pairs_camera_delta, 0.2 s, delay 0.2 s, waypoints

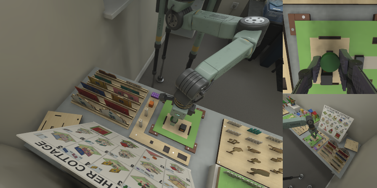R 144 107 602, 0 55 83, 44 -75 50, 31. Base. Camera 621, -1 -55 -83

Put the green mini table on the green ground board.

position x=+0 y=+4 z=+7 grip=-31 | base forward=+0 left=+0 turn_left=+0.0
